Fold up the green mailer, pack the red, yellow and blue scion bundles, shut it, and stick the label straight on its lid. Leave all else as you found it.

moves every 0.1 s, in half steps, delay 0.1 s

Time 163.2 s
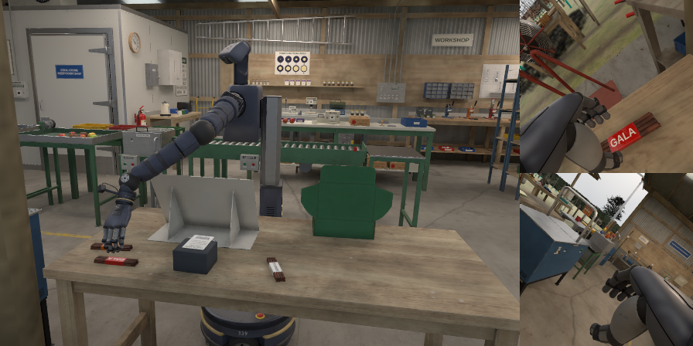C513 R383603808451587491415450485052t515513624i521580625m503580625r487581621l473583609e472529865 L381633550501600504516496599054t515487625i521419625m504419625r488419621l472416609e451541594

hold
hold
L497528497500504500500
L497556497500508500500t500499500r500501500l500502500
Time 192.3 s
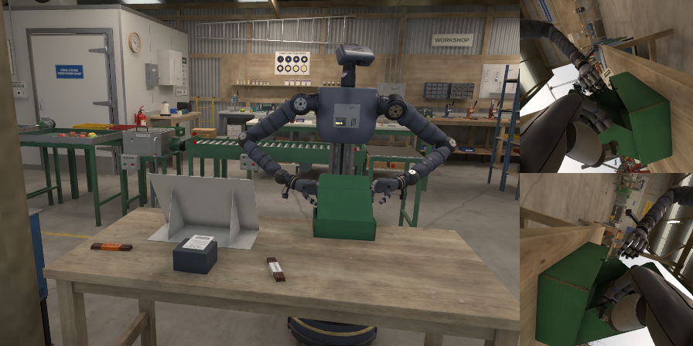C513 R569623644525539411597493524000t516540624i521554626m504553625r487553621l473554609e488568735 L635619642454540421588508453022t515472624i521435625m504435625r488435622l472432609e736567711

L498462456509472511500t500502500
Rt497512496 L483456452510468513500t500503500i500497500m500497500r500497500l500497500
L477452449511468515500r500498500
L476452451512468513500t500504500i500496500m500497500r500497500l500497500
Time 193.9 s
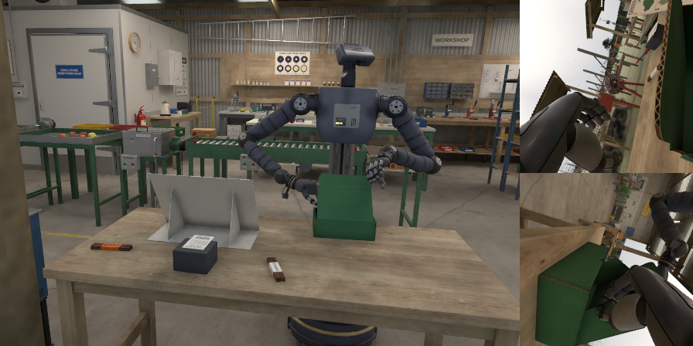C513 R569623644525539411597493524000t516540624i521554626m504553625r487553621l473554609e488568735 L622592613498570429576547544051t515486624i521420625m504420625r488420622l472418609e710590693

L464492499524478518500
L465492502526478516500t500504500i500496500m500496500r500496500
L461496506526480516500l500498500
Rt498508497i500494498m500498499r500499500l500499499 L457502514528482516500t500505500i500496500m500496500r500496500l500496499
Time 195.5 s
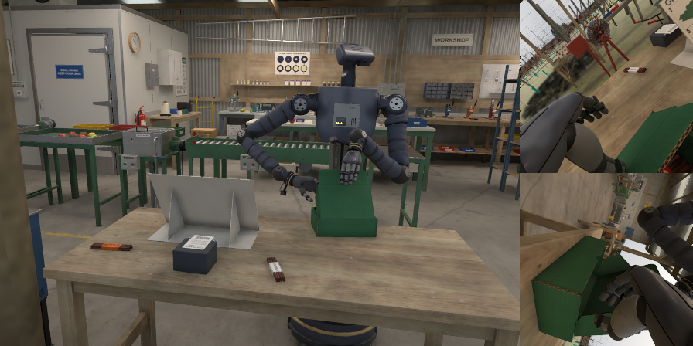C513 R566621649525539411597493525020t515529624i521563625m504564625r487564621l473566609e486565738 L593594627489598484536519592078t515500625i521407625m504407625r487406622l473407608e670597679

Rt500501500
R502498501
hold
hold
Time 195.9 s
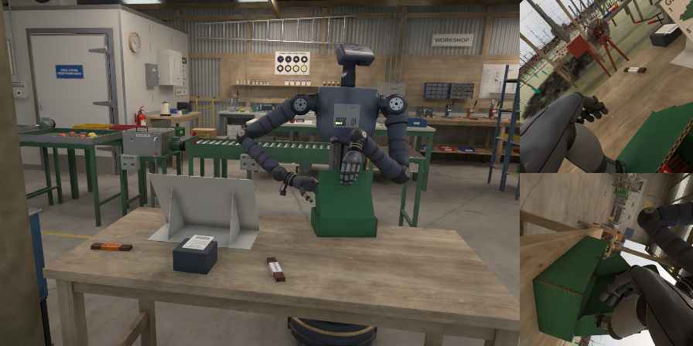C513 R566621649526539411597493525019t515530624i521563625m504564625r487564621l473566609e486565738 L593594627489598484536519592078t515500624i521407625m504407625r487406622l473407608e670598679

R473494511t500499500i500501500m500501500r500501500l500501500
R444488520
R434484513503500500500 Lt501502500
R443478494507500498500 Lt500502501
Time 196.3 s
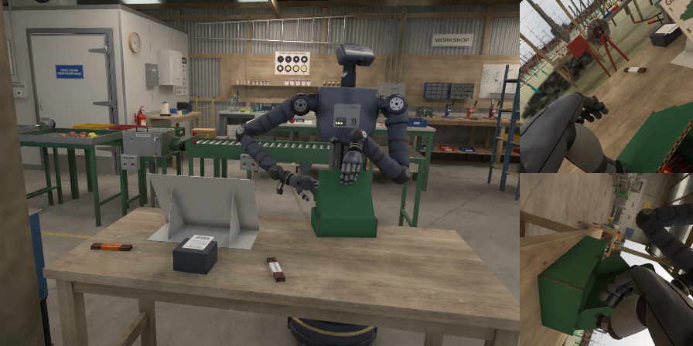C513 R561619651526539412597493525020t515529624i521564625m504564625r487565621l473567609e485560742 L593594627489598484536519592078t516500624i521407625m504407625r487406622l473407608e670598679

R467462464515500497500
R494446442521500497500
R512434429525498495500e484468429
R518430426528498495500e492480428 Lt500501499
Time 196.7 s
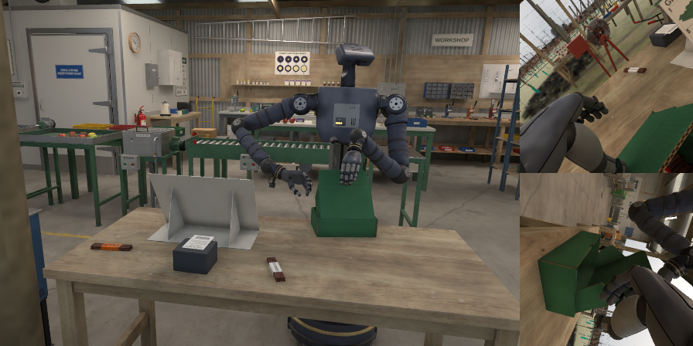C513 R553612645527547416596488524021t515529624i521564625m504564625r487565621l473567609e479551736 L593594627489598484536519592078t515500625i521407625m504407625r487406622l473407608e670598679

R519428425529498496500e499488426
R520430423531500495500
R522440424531500495500
R524452428531498495500
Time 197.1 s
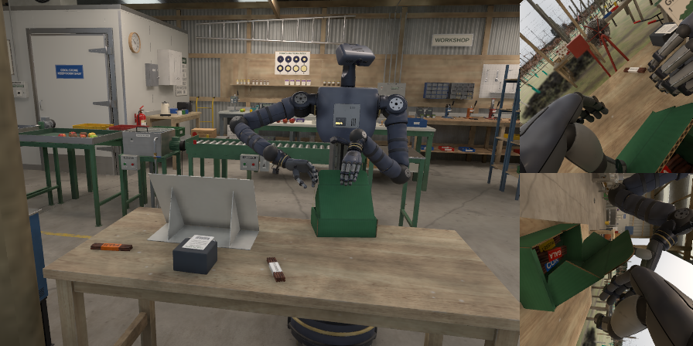C513 R558596627531565430595479522021t515529624i521564625m504564625r487565621l473567609e479547714 L593594627489598484536519592078t515500624i521407625m504407625r487406622l473407608e670598679

R522470437531498495500 L504508508e514496499
R519486443529498493500 L504520519t500501500e529494496
R520504451529498493500 L504532529503500500500e530500507
R520520457531500495500 L504542535506500500500e523508525
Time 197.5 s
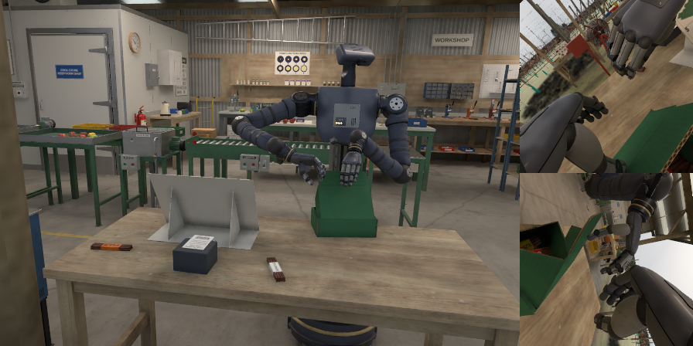C513 R562591614535577447594470518021t515529624i521564625m504564625r487565621l473567609e485547698 L594597629489598484536518592077t515499624i521407625m504407625r487406622l473407608e674597679

R520540464529500496500 L505546538506500500500e521510534
R519556471528498495500 L505546538506500500500t499503500e515514544
R519574477529498493500 L503544539507502498500e510514550
R518588481529498496500 L503544539507500498500t499504500e512512544
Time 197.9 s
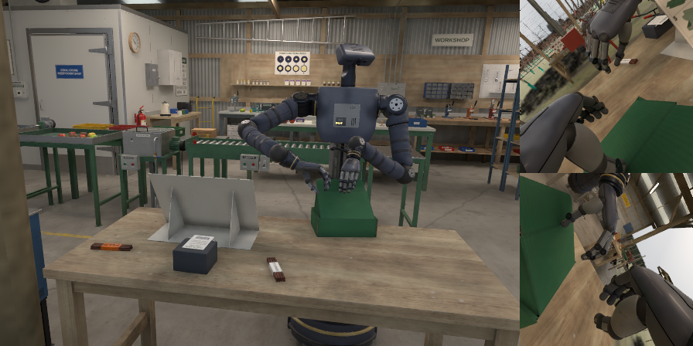C513 R566599608539585464592463512021t515529624i521564625m504564625r487565621l473567609e492551688 L595605637490599488536515592077t516498625i521407625m504407625r487406622l473407608e677599685

R517596486529498496500 L505546538507500501500
R516602487529500496500 L506548534507500501500
R520600488527500496500 L505548531
R522592490525500495500 L504546527503500500500t499503499i500499500m500499500r500499500
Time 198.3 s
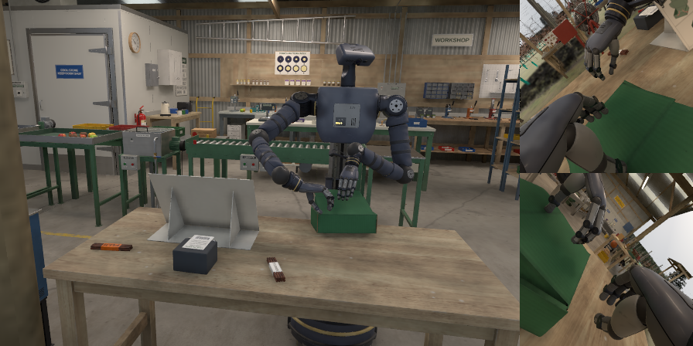C513 R570620605543589484590457505021t515529624i521564625m504564625r487565621l473567609e506560678 L596615645490599494536509593079t515500625i521407625m504407625r487406622l473407608e681601694

R532572490520500498500 L503544518497500500500l499498499
R549546489513500500500 L501546511489500501500t500503499i500499500m500499500
R555524494 L502540507477500502500
R551508501502500501500 L500528506471500504500t500501500
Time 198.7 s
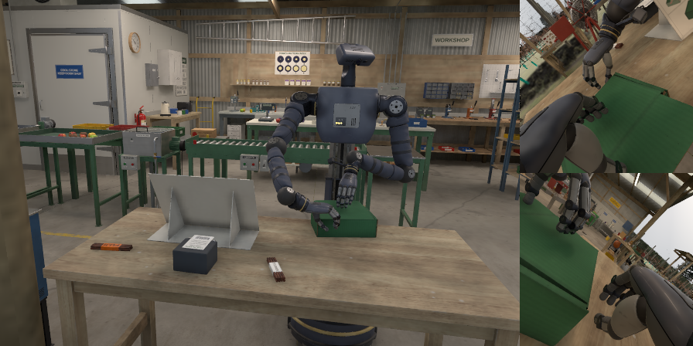C513 R580636603546589499589454498021t515529624i521564625m504564625r487565621l473567609e528568668 L596626649490599489536514592082t514503624i521406625m504406625r487405622l473407608e686601701

R533502507 L502522504465500504500e526496528
R514500509 L501524498461500503500t499496501e525496526
R500502506 L500522487459500505500t499494501e519496524
L501518480459500505500i500499500m500498500r500499500l500496498e513498516
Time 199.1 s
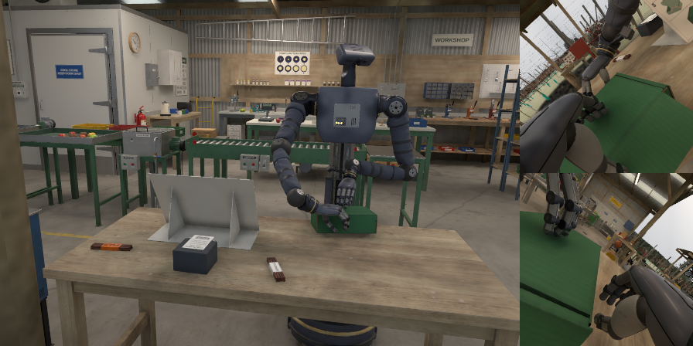C513 R586637605545589499589455498021t515529624i521564625m504564625r487565621l473567609e527568669 L596629649487593465535537586086t515506623i521406625m504406625r487405622l473408608e690600707

L501510483468500504500
L499500492t501496501i500499500m500499500r500499500
L500490503496500502500t501499501i500497500m500497500r500497500l499494497
L500482516503500500500t501497501i500499500m500499500r500499500l499495498
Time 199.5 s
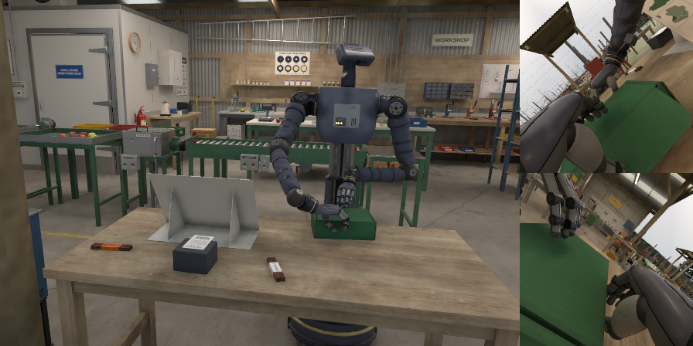C513 R586637605545589499589455498021t515529624i521564625m504564625r487565621l473567609e527569669 L596629647485586451534551579085t514504624i521405625m504404625r487404622l474407608e691600709

Ri500501500 L502476523508500499500t501502501i500495500m500495500r500495500l499494497
L501472524511500499500t501502500i500497500m500499500r500499500l499496498
L502470520517500499500t501507499i500494500m500494500r500494500l499493497
L500468513525498498500t501503499i500498500m500498500r500498500l499495498
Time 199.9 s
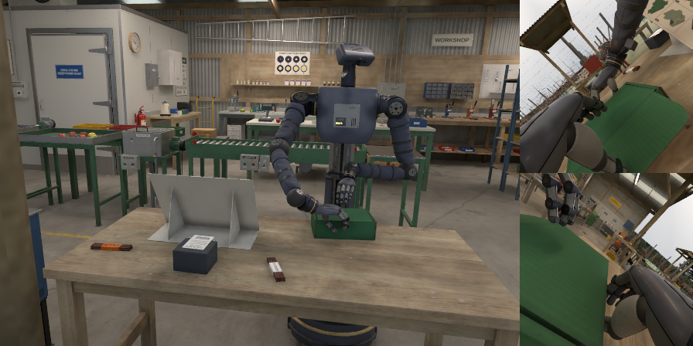C513 R586637605545589499589455498021t515529624i521565625m504564625r487565621l473567609e527569669 L596624652486589458535545582090t515505625i521400625m504401625r487401622l473404606e691601711

L499466507532498496500t500507498i500495499m500494500r500493500l499494497
L499466504535500496500t500504499l499495497e468506476
L499472504527502496500
Ri501501500
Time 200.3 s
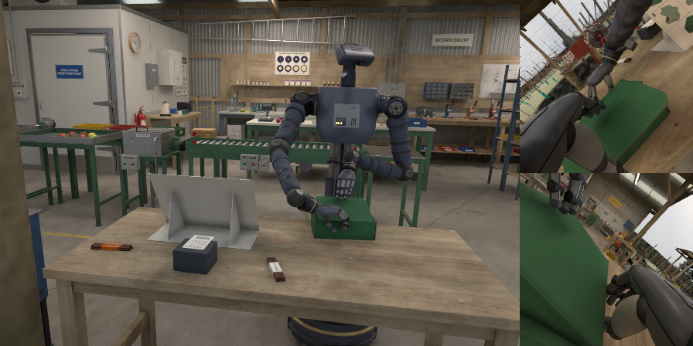C513 R585637605545589499589455498021t515529624i521565625m504564625r487565621l473567609e527569669 L596619654488597477535526590096t515511623i521395624m504395625r487394622l472397603e686602708

L502498501503500500500
Ri501500500 Ll500501501
Ri500499500
R500500500500498500500 L497502497500498500500t500499500i500501500r500503500l500502501
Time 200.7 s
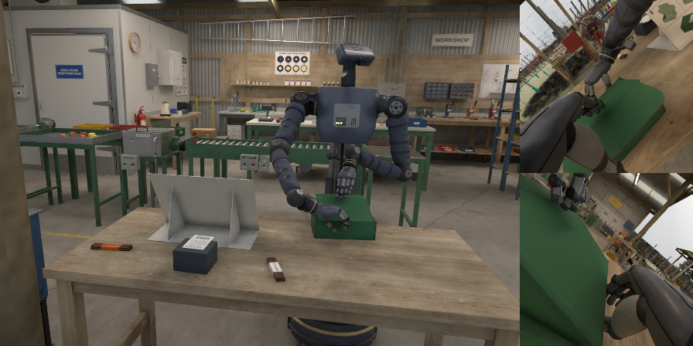C513 R586637605545589499589455498021t515529624i522565625m504564625r487565621l473567609e527568669 L596617655489598482536520591096t515512623i521394624m504394625r487393622l472395602e684602707

R504500495500492500500i499500500 L489506488503492500500t500494502i500503501m500502500
R504500493500488500500 L484508479500488500500t500498501i500502501
R502500494500490500500 L486508470492492501500t500501500i500499500m500501500r500499500
R501500498 L491504467480496502500i500499500r500499500l501501501
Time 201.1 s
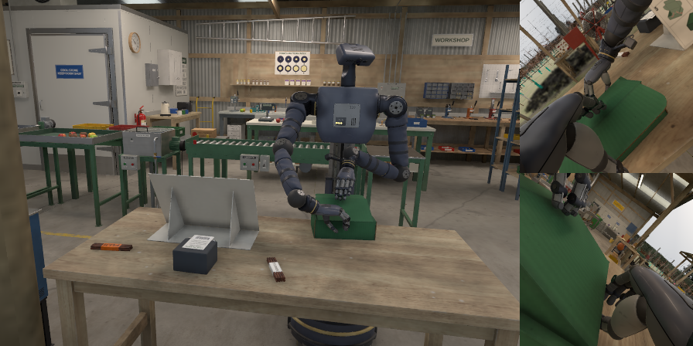C513 R586637604545589502589455503021t515529624i521565625m504564625r487565621l473567609e534567666 L594618652490598482531521593096t515509624i521396625m504396625r487396622l472397603e680603707

L497502466472498502500
L500502466470500501500t499495501i500501500r500505500l500502501
Ri501501500 L499508460484500500500t499493502r500503500l499500500
L499512457500500500500t498493502i500503501r500504500l500501501
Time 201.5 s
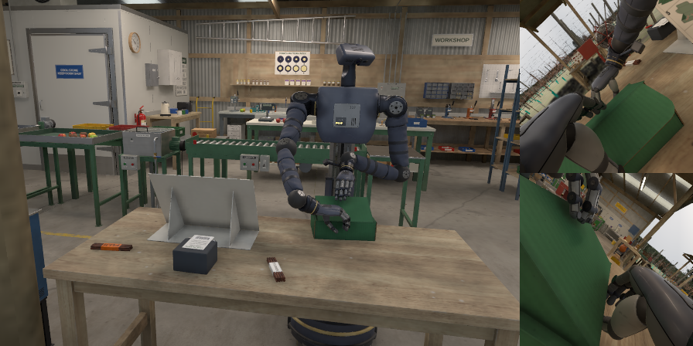C513 R586637604545589502589455504020t515529624i520564625m504564625r487565621l473567609e534567665 L593619646489593466529536589096t517518621i521396625m504396625r487396622l472399604e681602706

Ri502502501 L500510463t498490503i500501500m500502500r500499500l500499500e499498470
L501508474503500500500t498490503i500503501m500505500r500501500l500501501
L501506483t499485504i500506502m500501500r500504500l500503502
L503504487498500499500t499483504i500508502
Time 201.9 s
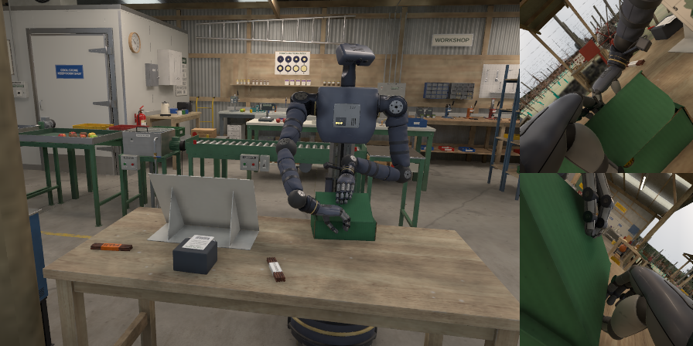C513 R586637603545589502589455504021t515529624i521564626m504564625r487565621l473567609e534567665 L593620638489594467529535589096t516515622i521395624m504397625r487399622l472399604e681602701

L503506490t499486504i500509503m500501501
Ri502502500 L503508490498500499500m500502501
L503506490498500499500t500489502i499510502m500503500
L503506490498500499500
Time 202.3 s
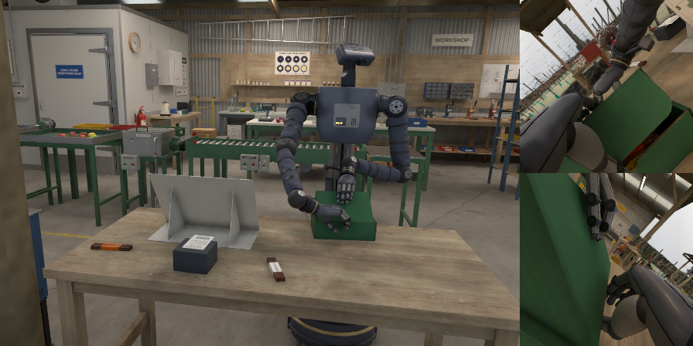C513 R586637603545589502589455504020t515529624i521564626m504564625r487565621l473567609e534567665 L593620637489593464529538588096t516509624i522396625m504397626r487402622l472402606e681602701

L504506493496500499500
L504506493496500499500t499491501i499509502
L504504493496500499500t499490501i499511502m500502500r500502500l500501501
Ri500502500 L504504493t499490501i499512502
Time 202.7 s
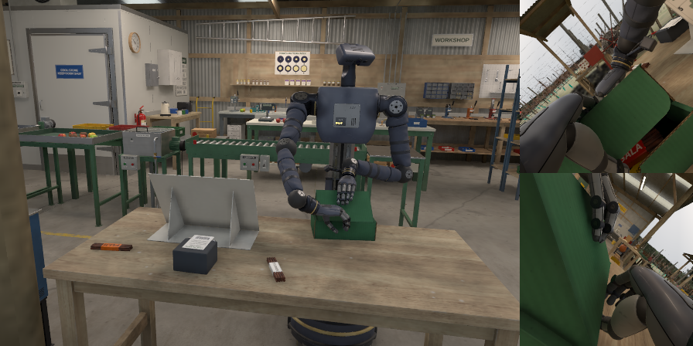C513 R586637604545589502589455504021t515529624i522565625m504564625r487565621l473567609e534567665 L593621635488591460529542586089t517503625i521399625m504399625r487403622l472402606e682602701

L504506495498500499500t499489501i499512502m500503501l500502501
L504506498t499489501i499513502r500502500
Ri500501501 L505508504504498498500
L506512505511498499500
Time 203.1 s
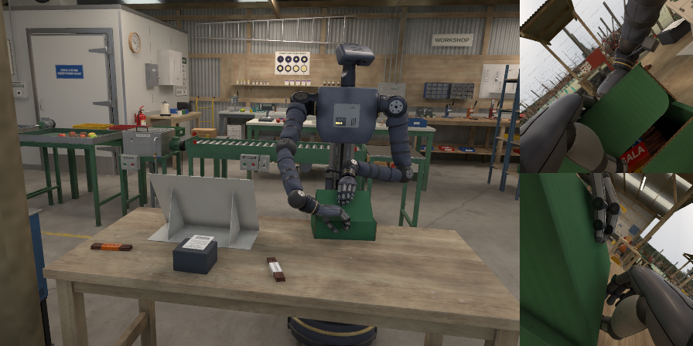C513 R586637604545589502589455504021t515529624i521565625m504564625r487565621l473567609e534567665 L593621634488590457529544585082t516499625i521401626m504402626r487405622l472404607e683602701

L505514507523500498500
L505516510529500496500t500491500i499511501m500502499l500501500
L502516510529500496500
L502518510528500495500m500506500r500501500
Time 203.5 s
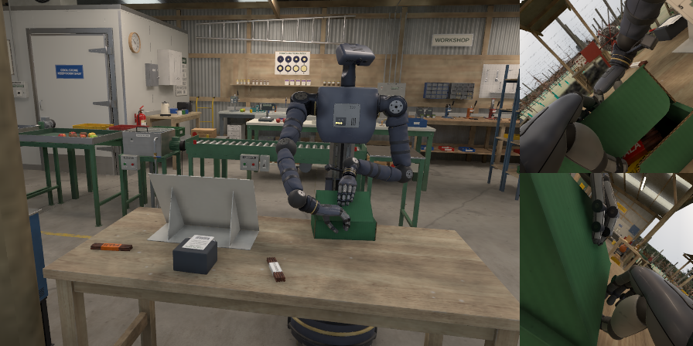C513 R586637604545589502589455504021t515529624i521566626m504564625r487565621l473567609e534567665 L593621636488593466529536589086t517500625i521398625m504399625r487404622l472405607e682602700

Ri501500499 L502518510525500495500
L500508506518500497500t499494500i500513501m500502500r500501500l500502501
Ri500499499 L501506508517500499500t498498500i500510501m501500500
Ri500499500 L501506511517500499500t499500500i500505501m500499500l500501501
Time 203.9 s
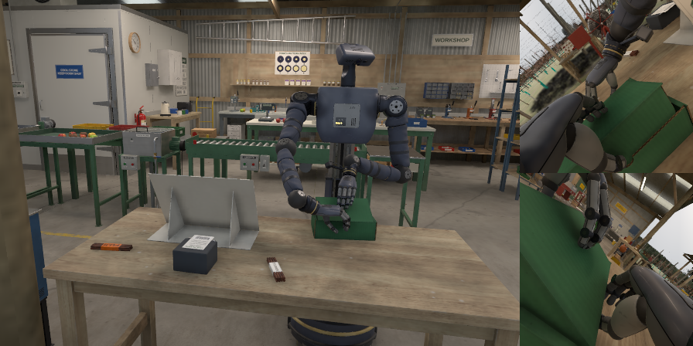C513 R586637604545589502589455504021t515529624i522565625m504564625r487565621l473567609e534567666 L593624638490598481529521593075t517494625i521405625m504404625r487406622l472406607e679602699

L499506510518500497500t501500500i500499500m500499500l500499500
L499508507518500497500t501500500i500497500r500499500l500498499
L499508507517500499500t501502500i500497500m500499500r500497500l500497499e493500486
L498510509518500500500t500501500i500499500m500501500r500498500l500498499
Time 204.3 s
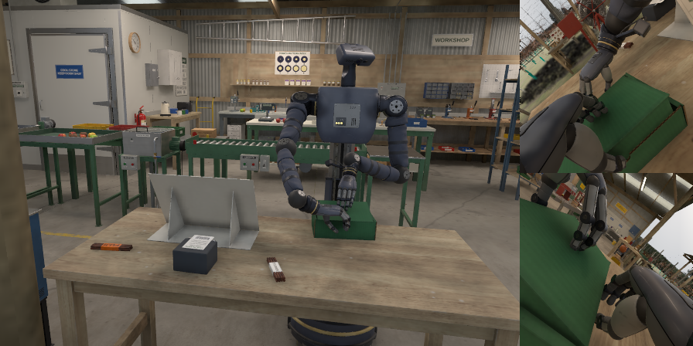C513 R586637604545589502589455504021t515529624i522565625m504564625r487565621l473567609e534567666 L594625640491599493529509595078t517494625i521403625m504401625r487405622l473406608e677602697

L498512509521502500500t500503500i500498500m500500501r500498500l500496498
L498514506520502498500t500504500i500498500m500500501r500497500l500496498
L499514502511500499500t500503500i500499500m501500501
hold
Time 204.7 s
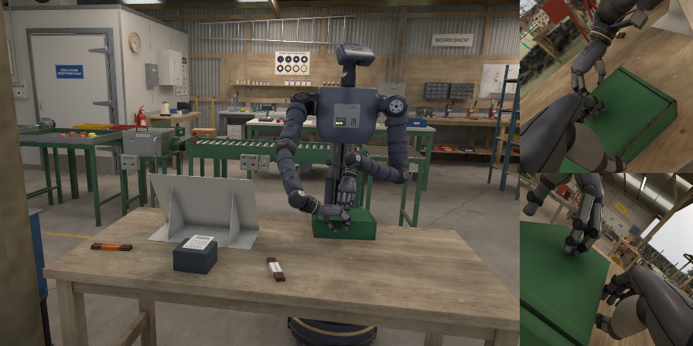C513 R586637604545589502589455504021t515529624i522565625m504564625r487565621l473567609e534567666 L593627642492599506530497595084t517498625i521400625m503397625r487402622l473405607e675602695

L500496503i500501500m501501501e503496490
L500482503e505494475
L500464500t500503500m501502500l499496498e504492464
L498456499t499505500m500503500l499494497
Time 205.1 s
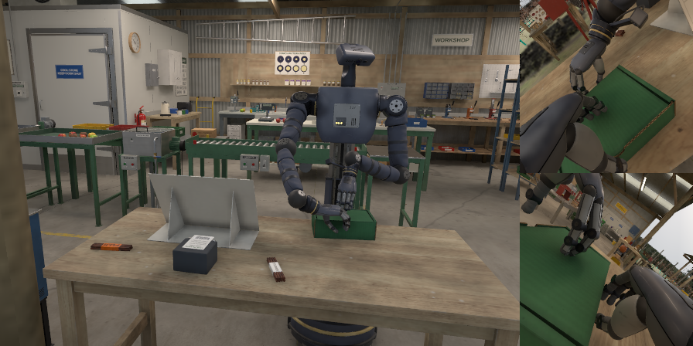C513 R586637604545589502589455504021t515529624i522565625m504564625r487565621l473567609e534567666 L593624642492599507530496595084t517499625i521401625m504399626r487401622l473404606e676601691

L500472500l499496498
Lt499503499
Ll499499500
hold
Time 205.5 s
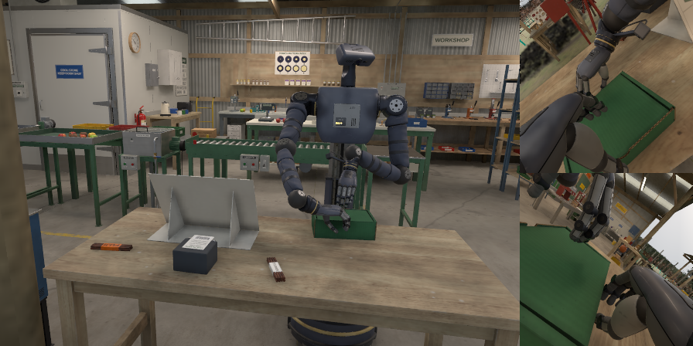C513 R586637604545589502589455504021t515529624i522565625m504564625r487565621l473567609e534567666 L593620642491599507530496595087t516504625i521401625m504401626r487401622l473402605e675601689

hold
hold
L498500499
hold
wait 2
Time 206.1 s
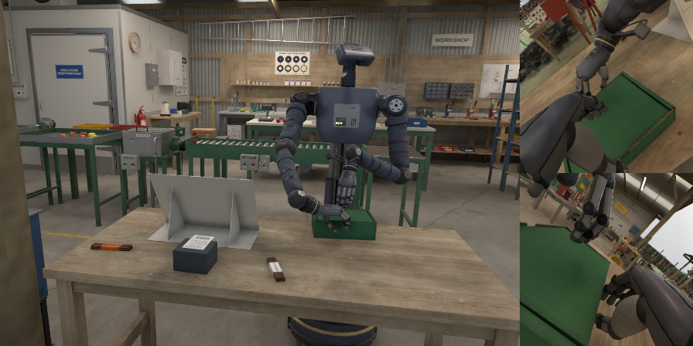C513 R586637604545589502589455504021t515529624i522565625m504564625r487565621l473567609e534567666 L593620642491599507530496595088t516505624i521401625m504401626r487401622l472400605e675601689

Lt499501500i499499500m500502500
Lt500503500i498497500m500521496r500510500l500504502
Lt500505499i496495499m501541481r501537491l502525505
Lt500506499i495495498m502548458r502556463l506553491
Lm502531456r503544448l507555463
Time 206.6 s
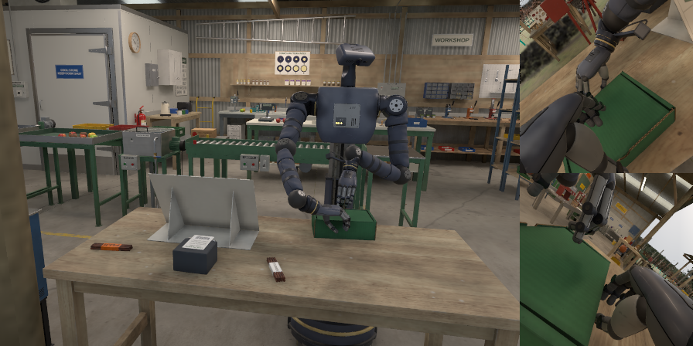C513 R586637604545589502589455504021t515529624i522565625m504564625r487565621l473567609e534567666 L593620642491599507530496595074t515510624i517396625m505444604r488442609l475431609e675601689

Lr502519458l504531452
Ll501506466
Lm500501496r500500495l499498487
Lr500500498l500499497
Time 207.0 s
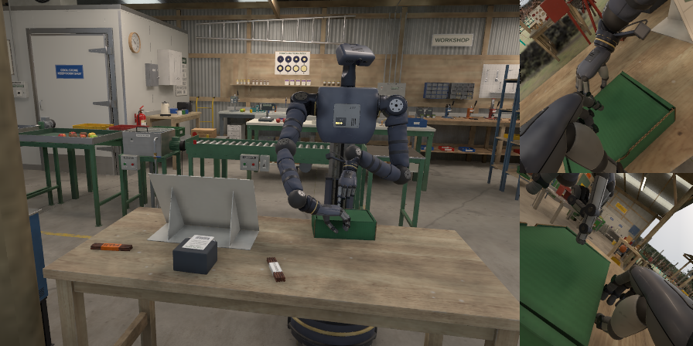C513 R586637604545589502589455504021t515529624i522565625m504564625r487565621l473567609e534567666 L593620642491599507530496595072t515512623i515395623m506456576r490460568l479461562e675601689

R493496499500506500500t500499500i499502500m500502500r500502500l500501500 L500498500t500498501i500502501l500500499
R471486497500520500500 L500496500r500499499
R450476497498532499500t500497500i500503500m500503500r500503500l500503500 L500492500t500496501i500504501
R443470499500538497500l500502500 L497492500t500496501i500508502l501500499
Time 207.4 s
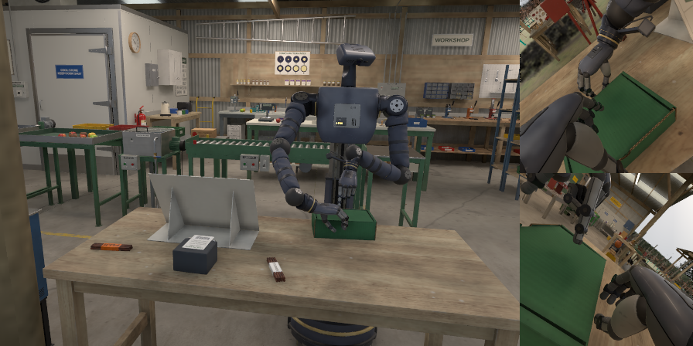C513 R581634603545589496589455493024t515528624i521567625m504567625r487567621l473569609e521568671 L594619642491599507530496595068t515510624i515397625m506457574r490460566l478461560e675601689

R442468501500538497500t500497500i500502500m500503500r500503500l500503500 L499492502t500498501i500503501
R446470502498538499500 L502492501t500498501i500503501
R448472503498538499500t500497500i500503500m500503500r500503500l500503500 L503492500t500494501i500507501m500500499r500500498l500500499
R448470506498538499500i500502500 L501492498t500497500i500503500m500500501r500501500l500499500
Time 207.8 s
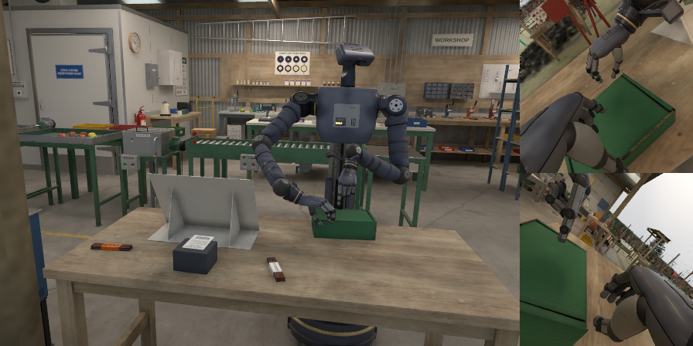C513 R569628603543589482583454468030t515525624i521569625m504570625r487570621l472572609e503565684 L593617642491599507530496595061t515506625i515404626m506457574r490460566l479461559e674601689

R445470509498538499500t500497500i500503500m500502500r500503500l500503500 L500492500i500501499m500500501r500500501l500500501
R446470515498538499500 L499492502i500500499r500500501l500500501
R448472519498538499500t500497500i500503500m500502500r500502500l500503500 L500492500t500495499i500503499
R448472521498536499500 L500492500t500497500i500504500
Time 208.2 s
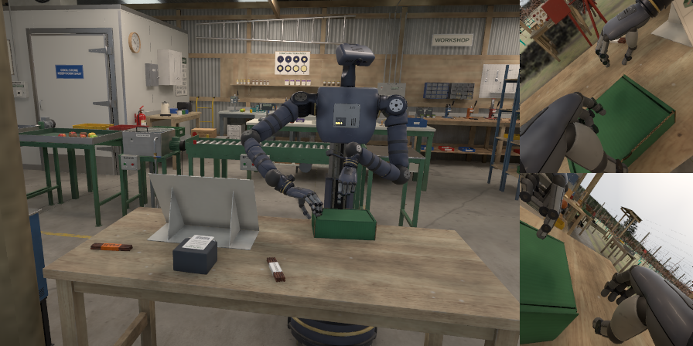C513 R556621606536588470570453446036t515522624i521572625m504572625r487573621l472575609e491560698 L593616642491599507530496595056t515502625i515407625m506457575r490460566l479461560e674601688

R447472526498536499500t500497500i500503500m500503500r500502500l500503500 L500492500t500492500i500505500
R447472531498538499500 L500492500t500497500i500504500
R448470537498538499500t501497500i500502500m500503500r500503500l500502500 L500492500t500497500i500505500
R447470544498538499500 L500492500t500497500
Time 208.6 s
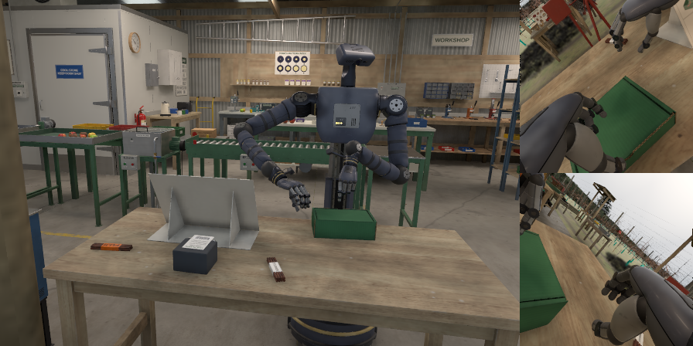C513 R544615612527587460551452429042t515519624i521575625m504575625r487575621l472578609e482552710 L593614642491599507530496595047t515496625i515413625m506457575r490460566l479461560e673601688

R447472550498538499500t500497500i500503500m500503500r500503500l500503500 L502492501i500505500
R448472556500538500500t500498500i500502500l500502500 L502492501
R448470558500536500500t500497500i500503500m500503500r500503500l500503500 L500494500t500492500i500505500
R448472561498536499500 L500494500t500499500i500503500m500500499l500500499
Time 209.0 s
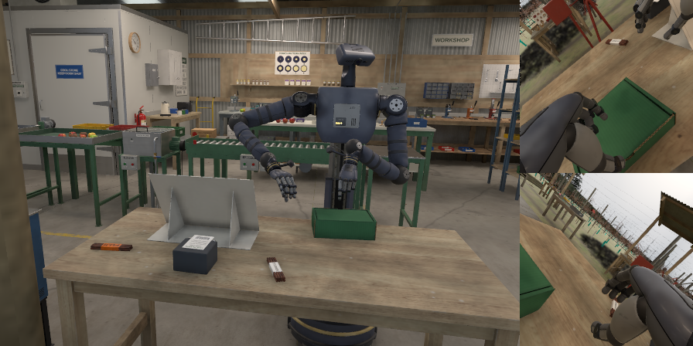C513 R533608624515587453529451418047t515516624i521578625m504578625r487578621l472581609e477542724 L593612642491599507530496595040t515492625i515418625m506457575r490460566l479461560e672600687

R451474558498536499500t500497500i500502500m500502500r500502500l500502500 L500492500t500502500i500501500
R459476549500532500500 L500492500t500498500i500504500
R469482537500524500500t500499500i500501500 L500492500t500490500i500505500
R483492520500512500500 L500492500m500500501
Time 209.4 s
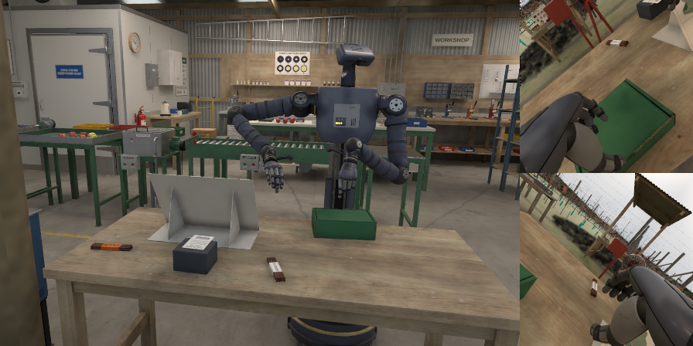C513 R523603635504587450508450414052t515513624i521580625m504580625r487580621l472582609e475534734 L593611642491599507530496595034t515488625i515422625m506457574r490460566l478461559e672600687

L501494498t500501500
L501496498t500497499i500508499m500500499r500500499
Lt500496499i500502500m501500500r499500500
Li500503499r500500499
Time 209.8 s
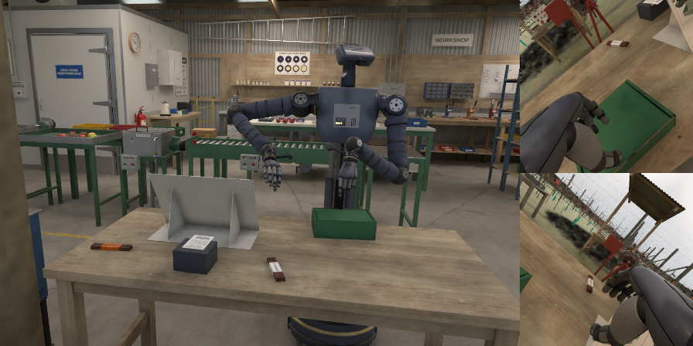C513 R522603635504587450507450414052t515513624i521580625m504580625r487580621l472582609e475534735 L593610642491599507530496595027t515484625i516428625m506457574r490460566l478461559e671600686

Lt499500500i499498500m500500501r500500501l500500501
Lt499499500
L500502500501502498500
L501506496504506498500t500499500
L502512491504512498500e504498498
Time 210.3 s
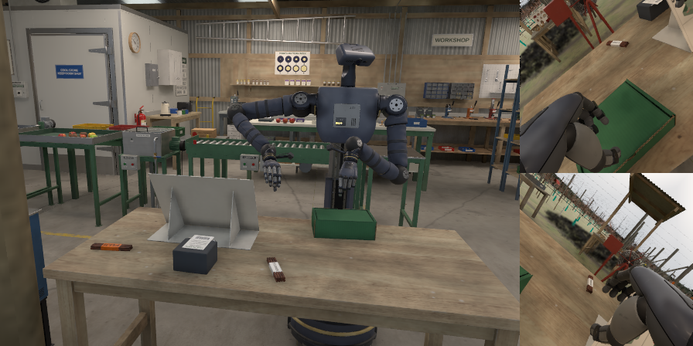C513 R522603635504587450507450414052t515513624i521580625m504580625r487580621l472582609e475534735 L593610642492599508531495595024t515481624i515426625m506457574r490460567l478461560e671600685

L503518490507518498500e506500502
L506522487508524499500e506500502
L505524481508528499500e506500502
L508526478509530502500e506500502
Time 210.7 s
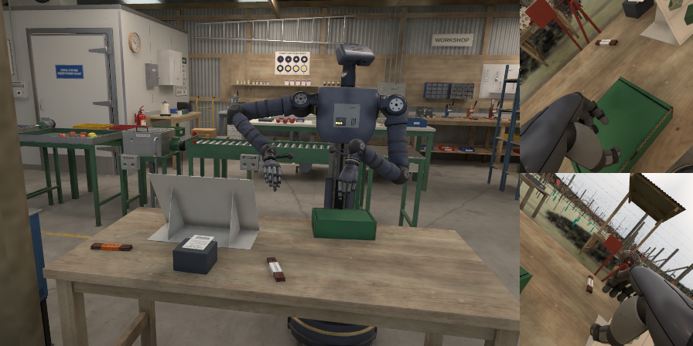C513 R522603635504587450507450414052t515513624i521580625m504580625r487580621l472582609e475534735 L594613640495599513542490590024t515480624i515426625m506457574r490460567l478461560e672600686

L509526474509534508500e507500504
L513526469507536514500e510500503
L517522465503536518500e512500505
L520518457499534523500e510500506
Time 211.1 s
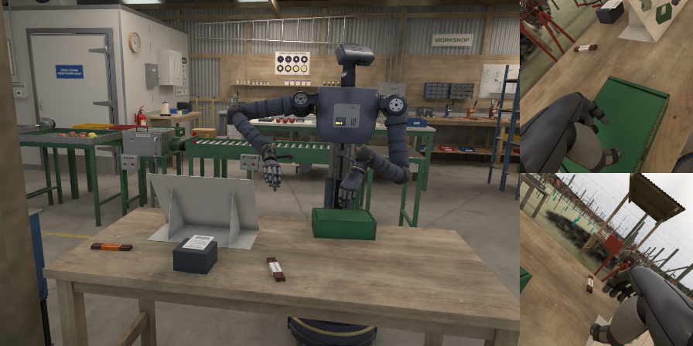C513 R522603635504587450507450414052t515513624i521580625m504580625r487580621l472582609e475534735 L596619634494598521564488576024t515480624i515426625m506457574r490460567l478461560e674600686

L524512450494530529500e510500506
L531506442489524535500e513502506
L540500434482518537500e515502507
L549494426475510539500e515500507
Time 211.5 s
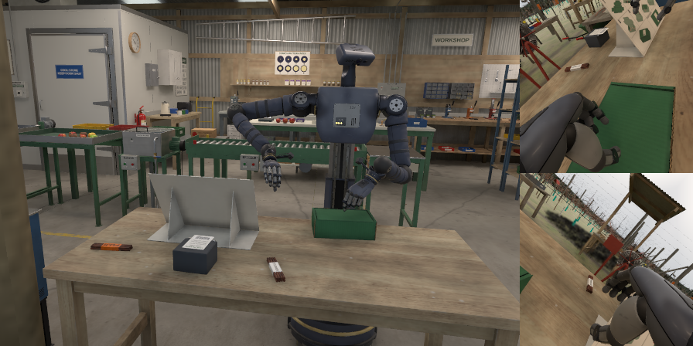C513 R522603635504587450507450414052t515513624i521580625m504580625r487580621l472582609e475534735 L601622621476595519581509558024t515480624i515426625m506457574r490460567l478461560e677600687

L559488421469502540500e514500509
L570486417465492538500e514500509
L582484415463484534500e514500509
L595482415460476529500
